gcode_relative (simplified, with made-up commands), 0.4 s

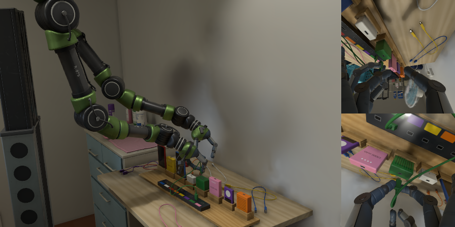R 605 -89 132, 48 11 -87, -66 69 -28, 51, tips 0 -12 143, 12 104 128, -12 9 141. L 661 -29 169, 7 -63 -78, 99 -4 12, 66, tips 0 21 145, 12 -103 128, -12 -22 146. Base. Camera 161 -1550 748, 21 95 -23, 97 -23 -5

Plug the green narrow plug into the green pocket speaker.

T1 G91 G1 X2.9 Y-0.5 Z-14.3 A1.6 B1.5 C3.1 S36.3
T2 G91 G1 X0.0 Y0.0 Z0.0 A0.0 B0.0 C0.0 S66.6
